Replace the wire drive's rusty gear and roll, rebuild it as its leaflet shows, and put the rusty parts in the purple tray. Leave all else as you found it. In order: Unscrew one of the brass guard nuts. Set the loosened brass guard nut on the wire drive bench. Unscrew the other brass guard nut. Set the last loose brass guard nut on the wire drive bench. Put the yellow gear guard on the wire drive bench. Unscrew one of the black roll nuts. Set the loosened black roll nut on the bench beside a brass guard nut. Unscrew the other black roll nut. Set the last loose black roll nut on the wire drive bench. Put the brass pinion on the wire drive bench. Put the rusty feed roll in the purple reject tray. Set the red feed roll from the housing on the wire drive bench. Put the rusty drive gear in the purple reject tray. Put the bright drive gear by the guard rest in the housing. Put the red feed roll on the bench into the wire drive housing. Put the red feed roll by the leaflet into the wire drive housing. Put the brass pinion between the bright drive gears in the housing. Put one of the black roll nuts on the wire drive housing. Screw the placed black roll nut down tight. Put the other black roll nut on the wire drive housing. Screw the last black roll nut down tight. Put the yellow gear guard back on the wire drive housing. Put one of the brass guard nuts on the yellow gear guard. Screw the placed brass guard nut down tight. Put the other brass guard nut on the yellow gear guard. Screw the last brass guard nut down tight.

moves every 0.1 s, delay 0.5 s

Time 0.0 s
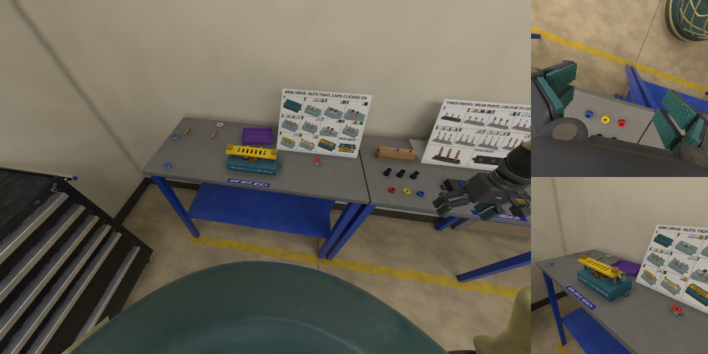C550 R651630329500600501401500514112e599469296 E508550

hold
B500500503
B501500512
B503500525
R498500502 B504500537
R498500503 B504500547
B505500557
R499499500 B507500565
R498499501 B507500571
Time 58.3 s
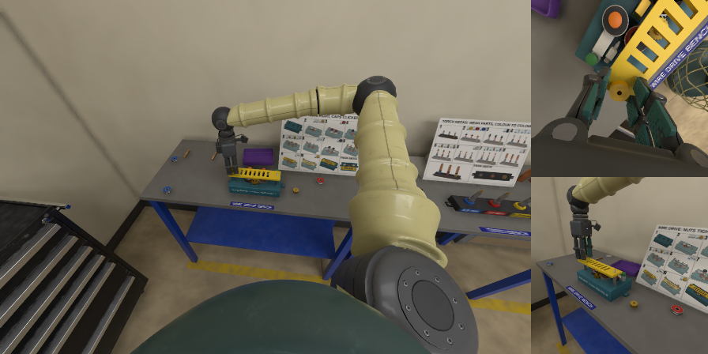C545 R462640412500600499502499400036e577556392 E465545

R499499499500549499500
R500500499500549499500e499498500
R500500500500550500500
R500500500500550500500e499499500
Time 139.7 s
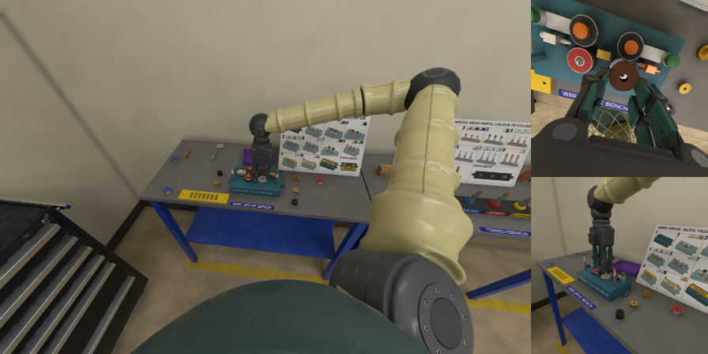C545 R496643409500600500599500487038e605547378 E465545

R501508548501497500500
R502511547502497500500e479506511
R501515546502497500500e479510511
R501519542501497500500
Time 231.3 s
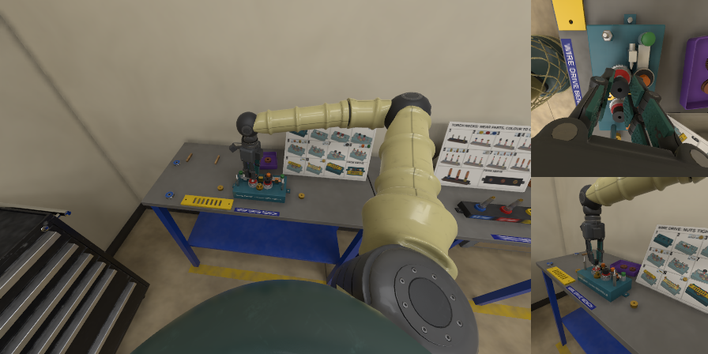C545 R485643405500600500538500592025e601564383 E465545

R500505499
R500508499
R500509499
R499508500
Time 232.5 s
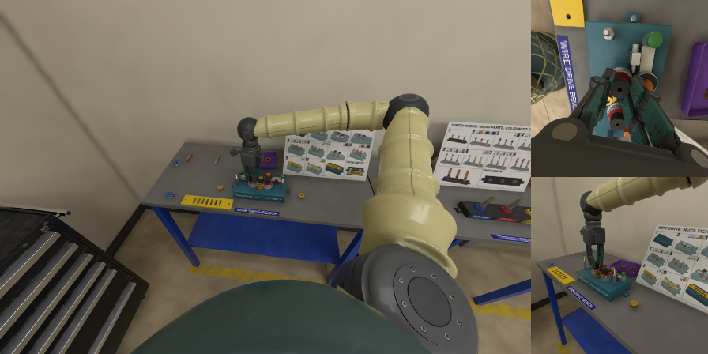C545 R485647405500600500541500591025e601566384 E465545

R500502500500552499500e498501501
R500502500500553499500
R500502500500553500500e500503500
R500502500500552500500
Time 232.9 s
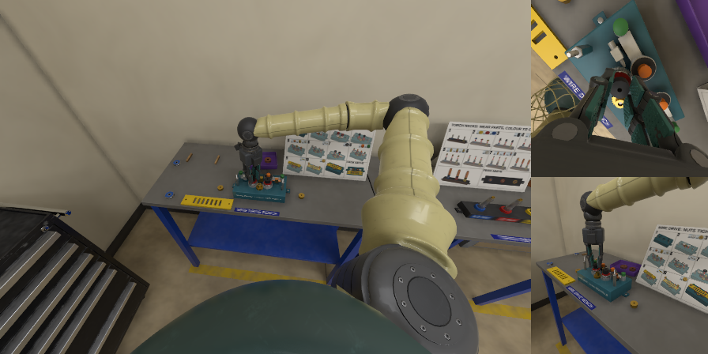C545 R485647405500600500593500537025e601566384 E465545

R501501500500553499500
R501501500500552499500e500501500
R501501499500552499500
R501501499500553499500e500501500
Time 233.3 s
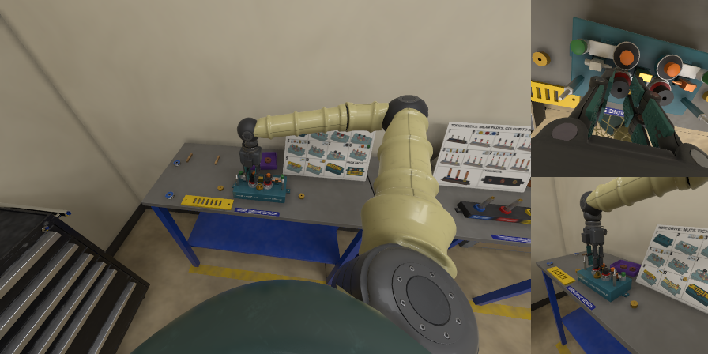C545 R485647405500600500592500461025e601566384 E465545

R501501499500553499500
R501501499500553499500e501503500
R501501499500553499500
R501501499500552499500
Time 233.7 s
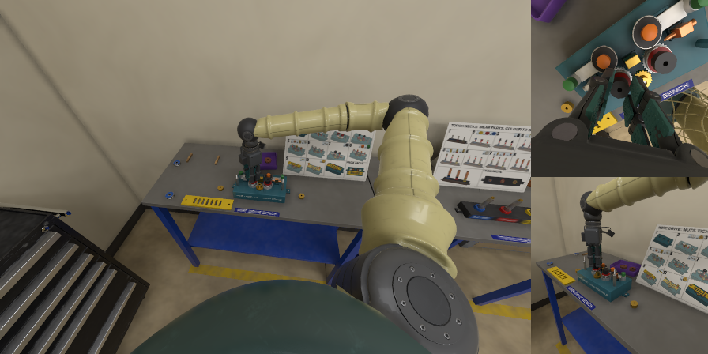C545 R485647405500600500538500408025e601566384 E465545

R501501499500552499500e501501500
R501501499499552499500
R501501499499552499500
R500501499500553499500e498501501
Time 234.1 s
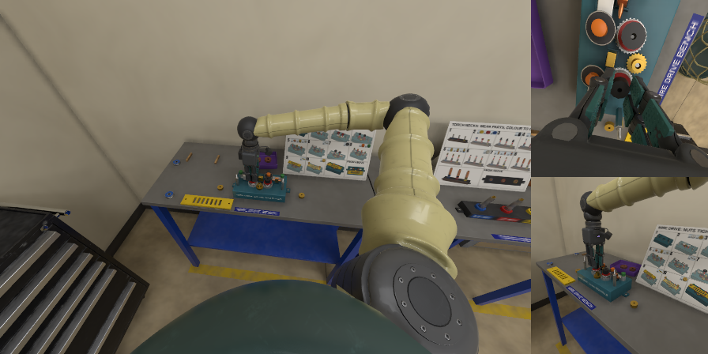C545 R485646405500600500461500408025e601566384 E465545

R500501499500553499500
R500501499500552500500
R500501499500552499500e501503500
R500501499500552499500
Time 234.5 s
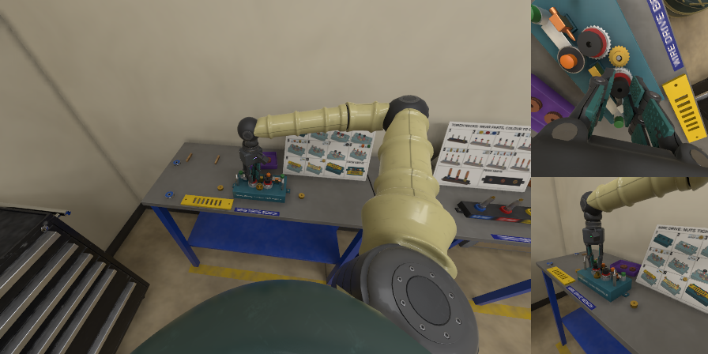C545 R485647405500600500408500461025e601566384 E465545

R500501499500552500500
R500501499500552500500e499499500
R500501499500552499514
R500501499499537499511
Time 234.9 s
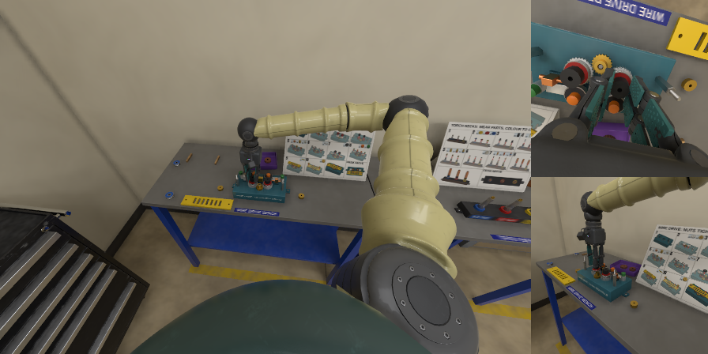C545 R485647405500600500408499538025e601567384 E465545

R500501499500514500500e500502500
R499499499500488501500
R500499499500464500500e500501500
R500499500500452500500
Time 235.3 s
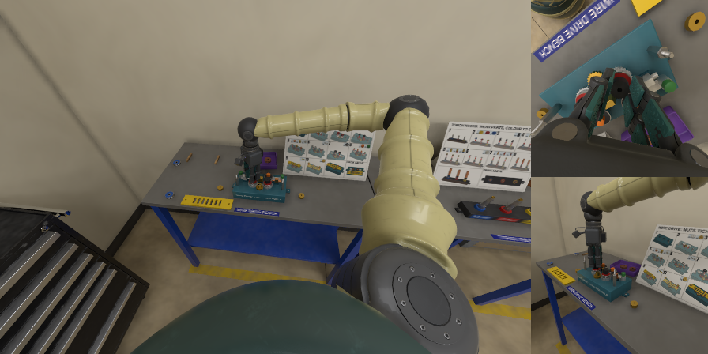C545 R485646405500600500462500592025e601565384 E465545

R499500500500448500500e501500500
R499500500500447500500
R500500499500448500500e500500500
R500499499500448500500
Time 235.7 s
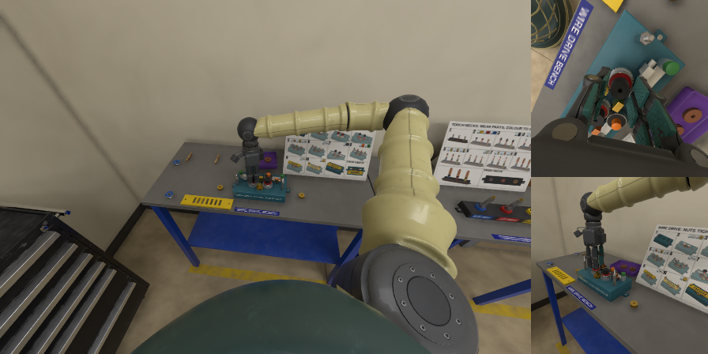C545 R485647405500600500468500595036e601566384 E465545

R500499499500448500500e500503500
R499499500500448500500
R499501500499448500500
R499499500500448501500e499501500
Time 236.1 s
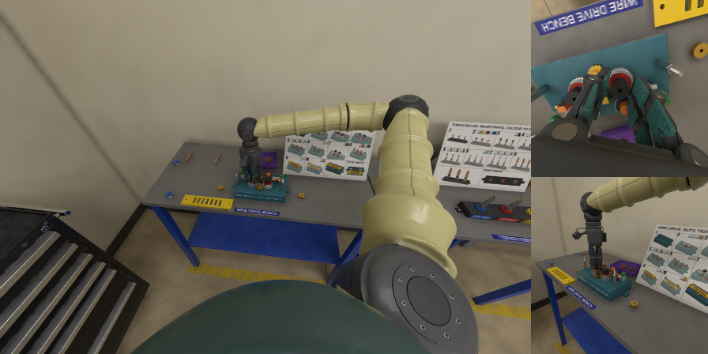C545 R485647405500600500410500545036e601566384 E465545

R500499499500448501500
R501500499500448500500
R499500500500448500500e500499500
R499500500500448500500
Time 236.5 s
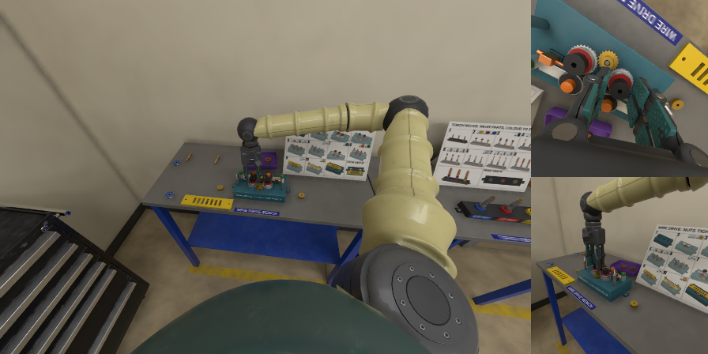C545 R485647405500600500405500468036e601566384 E465545

R500499499500448500500e500502500
R500498499500448500500
R500500499500449500500e501502500
R499500500500448500500
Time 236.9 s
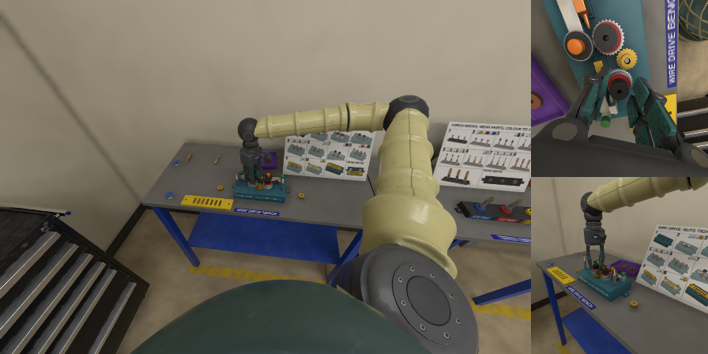C545 R485647405500600500456500410036e601566384 E465545

R499500500500448500500
R499499500500448501500e499499500
R500500499500448501500
R500500499500448500500e500501500
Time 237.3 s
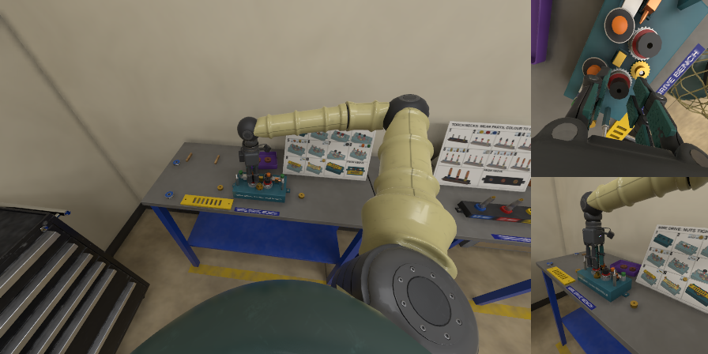C545 R485647405500600500531500405036e601566384 E465545

R500499499500459500482
R500500500500478500500
R500500500500492500500
hold
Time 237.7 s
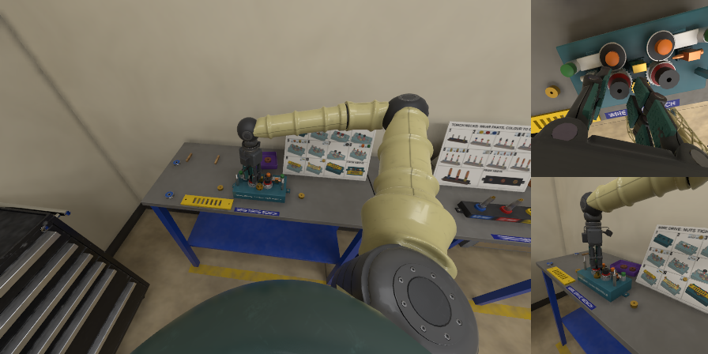C545 R485647405500600500590500455036e601565384 E465545

hold
hold
hold
R500500499500521500500e500504500
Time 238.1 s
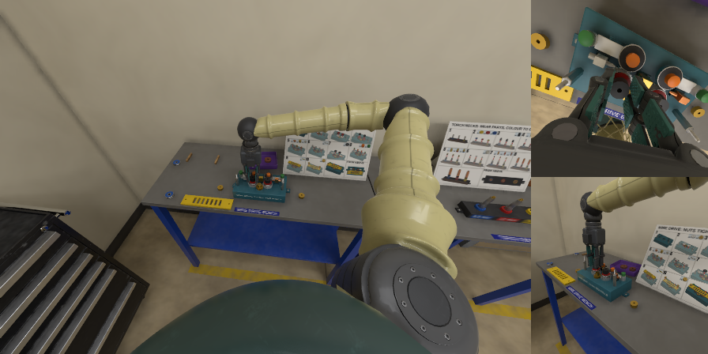C545 R485647405500600500600500504025e601565384 E465545

R500500499500543500500
R500500499500550500500
R500500499500551499500e501499500
R500500499500550499500
R500500499500551499500e501501500
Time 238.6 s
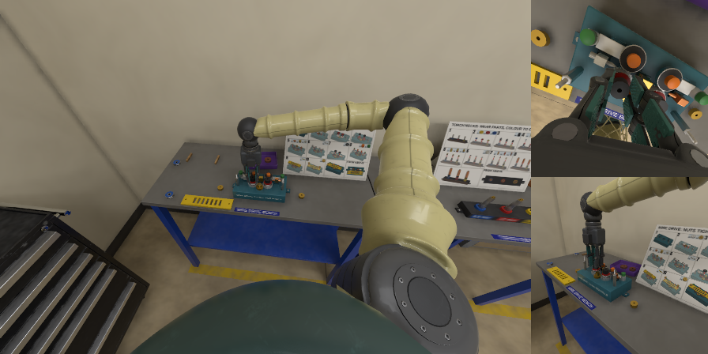C545 R485647405500600500600500500024e601566384 E465545

R500500499500551499500
R500500499500550499500e501500500
R500500499500550499500
R500500499500550499500e499501501
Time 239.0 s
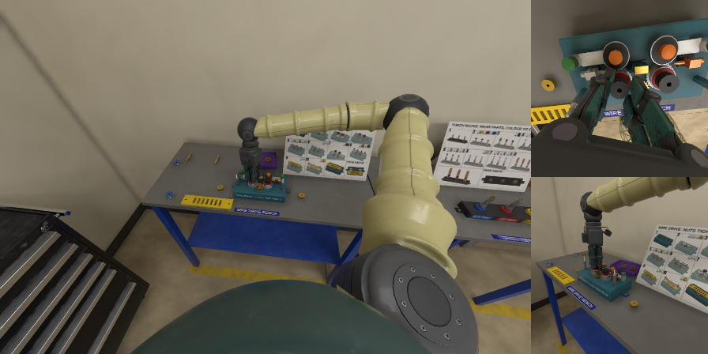C545 R485647405500600500574500432024e601566384 E465545

R500500499500551499500
R500500499500551500500e500502500
R500499499500550499500
R500499499499550499500
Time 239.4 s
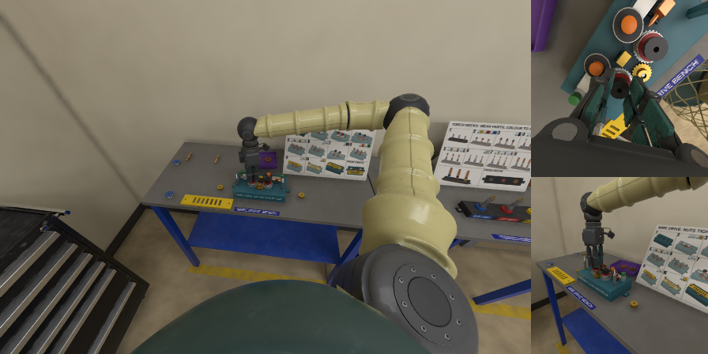C545 R485646405500600500507500400024e601565384 E465545

R500499499500550500500e499500500
R500499499500550500500
R500499499500551500500e499501500
R500499499500550499500
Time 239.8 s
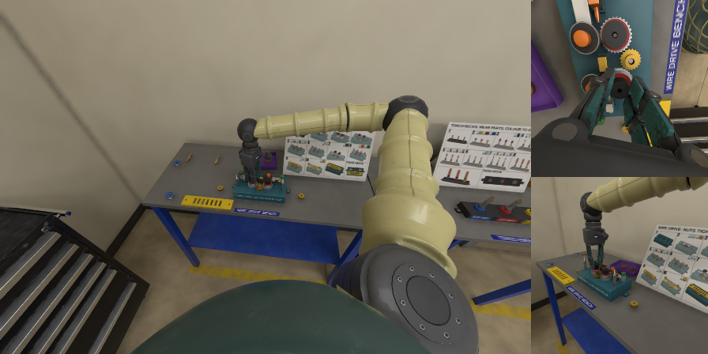C545 R485647405500600500435500424024e601567384 E465545

R500499499500551500500e500503500
R500499499500550500500
R500499499500551499500
R500499499500550499500e500499500
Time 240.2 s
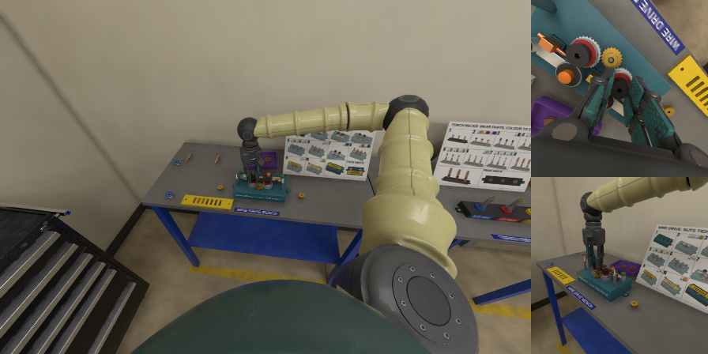C545 R485647405500600500401500489024e601566384 E465545

R500499499500550500500
R500499499500549500515e500502500
R500499499500532499511
R500500499499509500500
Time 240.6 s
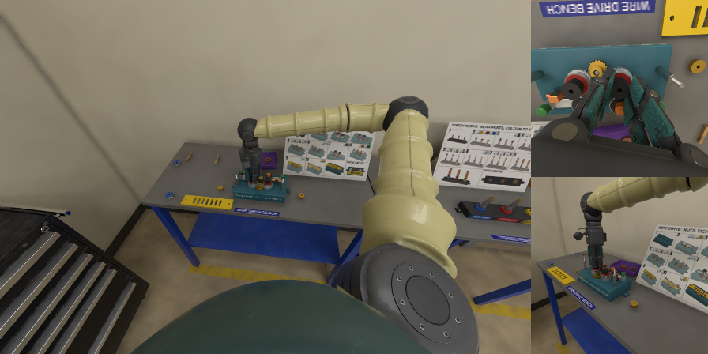C545 R485647405500600500421500561024e601566384 E465545

R499500500500482500500
R500499500500460500500e500500500
R499499499500450500500
R499500499500449500500e501501500
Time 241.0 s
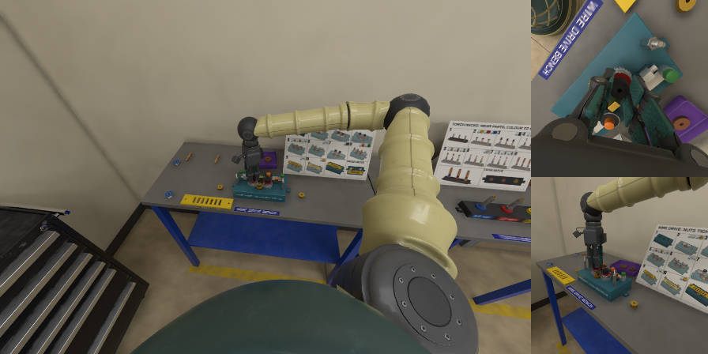C545 R485647405500600500480500598035e601566384 E465545

R499499500500448500500
R500500500500448500500
R500499500500447501500e502501499
R500500499499448500500
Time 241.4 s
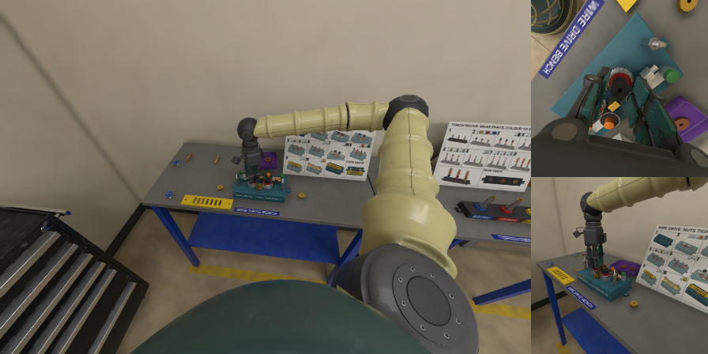C545 R485647405500600500447500585035e601566384 E465545

R500500499500449500500e500500500
R499499500500448500500
R500500499500448500500e500501500
R499499499500448500500
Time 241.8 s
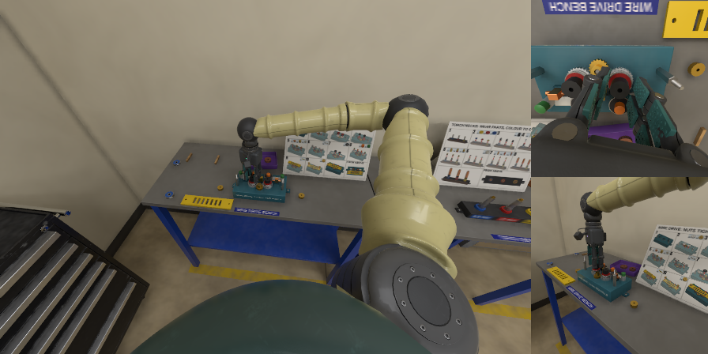C545 R485647405500600500403500522035e601566384 E465545

R500500499500448500500e500502500
R500499500500448500500
R500500500500448500500
R499499500500448501500e500502500
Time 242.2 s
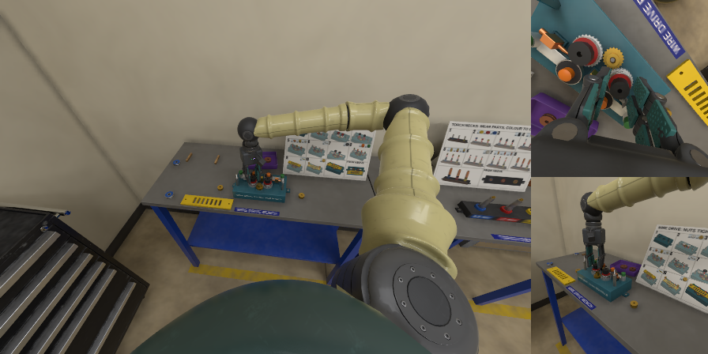C545 R485647405500600500415500447035e601566384 E465545

R499499499500448501500
R500500499500448500500
R500500500500449500500e500499500
R499499500500448500500
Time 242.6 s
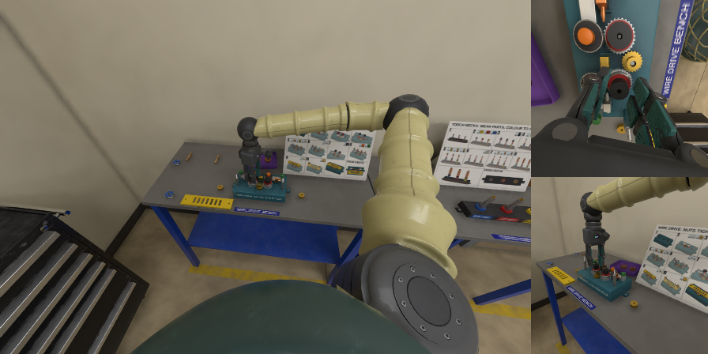C545 R485646405500600500478500403035e601565384 E465545

R500500499500448500500e500502500
R500499499500448500500
R500500499500449500483e500501500
R499499500500462500500
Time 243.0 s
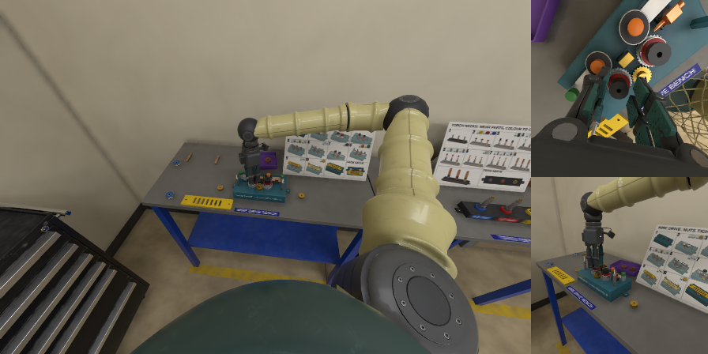C545 R485647405500600500553500415035e601566384 E465545

R499500499500482500500
R500500500500509500500
R500500500500534500500e500502500
R500500500500548500493
